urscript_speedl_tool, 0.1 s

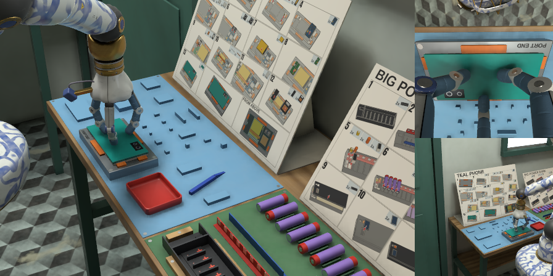R -202 665 1079, 0 100 0, 2 0 100, 42, tips 0 -30 146, 25 15 147, -25 14 147. Base. Camera 717, 0 53 85, 100 0 0

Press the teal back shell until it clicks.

speedl(in_tool([0.000, 0.000, 0.016, 0.00, 0.00, 0.00]), a=5)
rq_move(176)
set_thumb([0.000, 0.000, 0.000])
set_index([0.000, 0.000, 0.000])
set_middle([0.000, 0.000, 0.000])
set_base([0.000, 0.000, 0.00])
